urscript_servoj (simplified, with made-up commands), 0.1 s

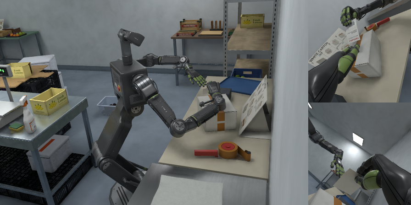R joints 20 46 -8 92 144 -63 -85, 483 -213 1067, 35 84 -42, 5 43 90, 0, tips 15 43 123, 20 54 125, 4 55 124, -12 51 120, -27 53 110. L joints 77 36 -79 86 113 -54 -46, 511 38 979, 1 -22 -97, -10 97 -22, 30, tips 55 -104 74, 27 -144 97, 4 -154 102, -18 -145 98, -40 -123 85. Torso joints 435. Base. Camera -471 -1771 1845, 31 85 -42, 92 -38 -9
right: servoj([0.3551, 0.7998, -0.1380, 1.6026, 2.5049, -1.0909, -1.4764])
right: rq_move(255)
right: set_thumb([0.015, 0.043, 0.123])
right: set_index([0.020, 0.054, 0.125])
right: set_middle([0.004, 0.055, 0.124])
right: set_ring([-0.012, 0.051, 0.120])
right: set_little([-0.027, 0.053, 0.110])
left: servoj([1.3430, 0.6344, -1.3720, 1.4983, 1.9803, -0.9467, -0.8109])
left: rq_move(176)
left: set_thumb([0.055, -0.104, 0.074])
left: set_index([0.027, -0.144, 0.097])
left: set_middle([0.004, -0.154, 0.102])
left: set_ring([-0.018, -0.145, 0.098])
left: set_little([-0.040, -0.123, 0.085])
set_torso([0.435])
set_base([0.000, 0.000, 0.0000])

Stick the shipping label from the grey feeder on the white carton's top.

right: servoj([0.3528, 0.7867, -0.1483, 1.5915, 2.4911, -1.0939, -1.4894])
right: set_thumb([0.015, 0.053, 0.120])
right: set_index([0.020, 0.045, 0.122])
right: set_middle([0.004, 0.050, 0.122])
left: servoj([1.3410, 0.6271, -1.3688, 1.4815, 1.9879, -0.9588, -0.8289])
left: rq_move(175)
left: set_thumb([0.056, -0.104, 0.074])
left: set_index([0.027, -0.144, 0.096])
left: set_little([-0.040, -0.122, 0.085])
set_base([0.000, 0.000, 0.0002])
